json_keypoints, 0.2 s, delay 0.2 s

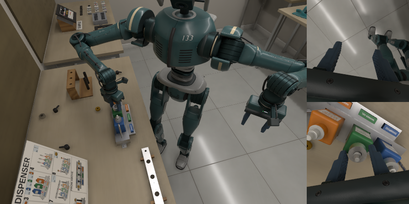R 348 -205 960, -1 0 -100, 6 100 0, 40. L 258 410 1109, 0 -1 -100, 0 -100 1, 60. Base. Camera 784 287 1687, -57 -34 -74, -50 87 -2
{"right": {"points": [348.6, -204.6, 1079.9, 345.9, -234.7, 959.9, 349.6, -174.6, 959.9]}, "left": {"points": [258.7, 410.4, 1228.7, 258.5, 369.7, 1108.9, 258.3, 449.4, 1108.4]}, "base": [0.0, 0.0, 0.000]}

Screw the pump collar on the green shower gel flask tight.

{"right": {"points": [347.3, -205.0, 1078.9, 345.0, -230.2, 958.9, 348.1, -180.1, 958.9]}, "left": {"points": [258.7, 410.4, 1228.5, 258.5, 369.7, 1108.8, 258.3, 449.5, 1108.3]}, "base": [-0.1, -0.1, 0.000]}
